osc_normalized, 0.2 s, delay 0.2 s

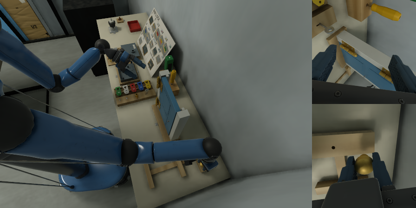R 542 -544 82, 5 -18 -98, -15 -98 17, 31. L 543 36 213, 52 -67 -53, 46 -30 84, 94. Base. Camera 266 -491 862, 31 39 -86, 82 -58 3

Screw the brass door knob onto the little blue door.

[-0.171, 0.115, 0.030, -0.312, 0.045, 0.367, 1.00, 0.000, 0.000, 0.000, 0.000, 0.000, 0.000, -0.99, 0.000, 0.000, 0.000]
